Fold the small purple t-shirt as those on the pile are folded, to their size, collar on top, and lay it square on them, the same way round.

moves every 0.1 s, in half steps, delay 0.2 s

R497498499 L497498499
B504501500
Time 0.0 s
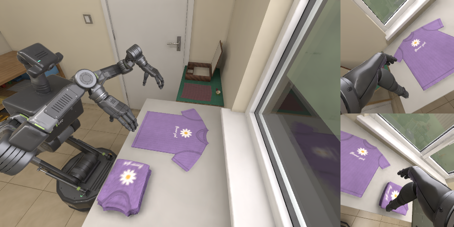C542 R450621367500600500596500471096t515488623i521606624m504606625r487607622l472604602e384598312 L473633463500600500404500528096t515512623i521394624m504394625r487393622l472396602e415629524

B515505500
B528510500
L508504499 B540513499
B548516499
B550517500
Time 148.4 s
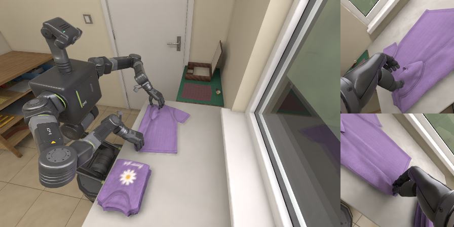C542 R455684384500600500600500500000t515540626i522553626m504550625r487547622l472549610e415611310 L477673461499600500408499540038t515480624i521427625m504427625r488426622l472425610e431627546

L515470494500506500500
L516472493500506500500
L515474494500504500500
L513478494500504500500
L511482495499504498500
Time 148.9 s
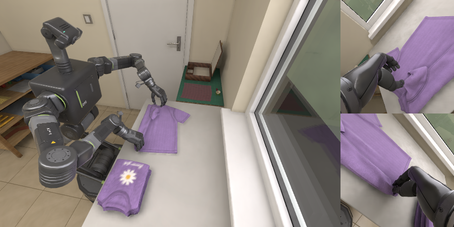C542 R455684384500600500600500500000t515540626i522553626m504550625r487547622l472549610e415611310 L481666459499600500411499545037t515480624i521427625m504427625r488426622l472425610e434624545

L505488498
L502492499500502500500
hold
hold
R499496498t506547471
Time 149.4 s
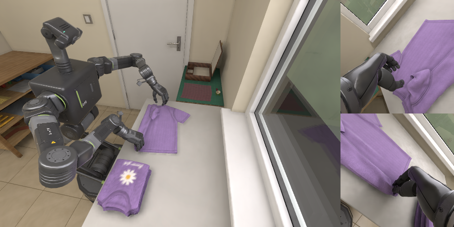C542 R455684384500600500600500500000t515540626i522553626m504550625r487547622l472549610e415611310 L483663459499600500412499547037t515480624i521427625m504427625r488426622l472425610e434624544

R499494498t504534482i498483492m500496496r499506501l499506501
R500492500t501505495i499504499m500511499r500513501l498515501
R498492501t500483499i499517499m500518500r500523500l499523500
R498492501t500478499i499518498m501516500r500516500l501519499
Rt500476501i500517499m500516501r501509499
R499494498t500490500i500507499m500508500r501506499l502505499
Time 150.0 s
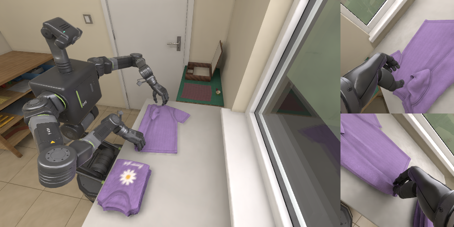C542 R455682384500600500600500500013t515535624i521563626m504563625r487564622l470567610e415610309 L483663459499600500412499547037t515480624i521427625m504427625r488426622l472425610e434624544

R499492498t500498500i500501500
R500492500i500498500r500504500
R498494501m500499500
hold
hold
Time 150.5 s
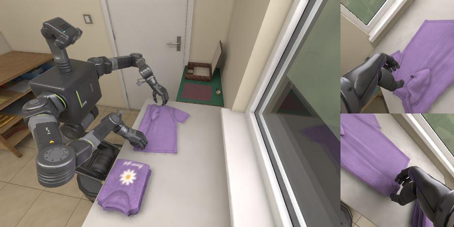C542 R455681384500600500600500500038t515520624i521573625m504573625r488573621l473575609e414609309 L483663459499600500412499547037t515480624i521427625m504427625r488426622l472425610e434624544

hold
R502490499e501490502 L507496497500496500500
R504480498e501480502 L518496496501492497500
R508470499 L531494495501486497500
R513464499 L541494493500482500500e524498476
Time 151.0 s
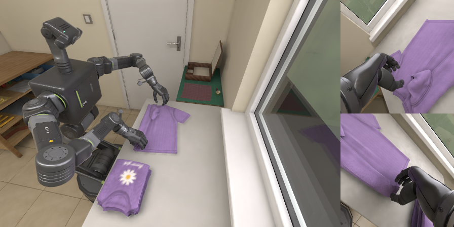C542 R456679384500600500600500500037t515520624i521573625m504572625r488573622l473575609e414607309 L485663458500600500410500544037t515480624i521427625m504427625r488426622l472425610e436624543

R520464500499502498500 L549494492500480500500
R526468499 L551496493501480497500
R534478498 L551500493501482497500
R544484496 L550502493499484498500
R552490494 L548506494500486500500
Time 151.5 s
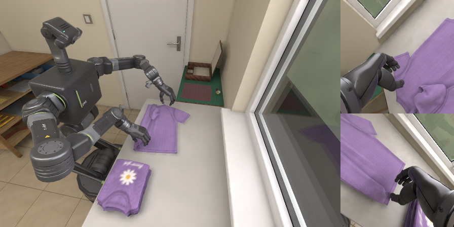C542 R462671384500600500600500500037t515520624i521573625m504572625r488573622l473575609e415602310 L498663457500600500404500528037t515480624i521427625m504427625r488426622l472425610e443625535

R559492494 L544508496502486499500
R563492494502502499500 L544510496501488497500
R565492493 L542512497499488498500
R564494491 L540516496500488500500
R564496491 L540516496500490500500e517502473
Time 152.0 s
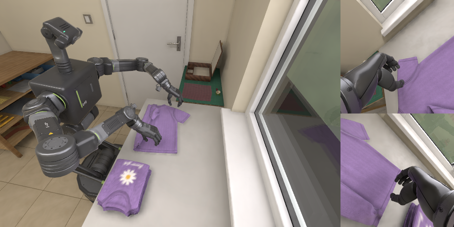C542 R479669382500600500600500499037t515520624i521573625m504572625r488573622l473575609e418601314 L511666456500600500401500516037t515480624i521427625m504427625r488426622l472425610e448627528

R560498493500502500500 L537518495499492498500
R557502495 L535518495499492498500
R552512494499502498500 L533524496500492500500
R549522496 L533526496502492499500
R544528496 L528526494501494497500
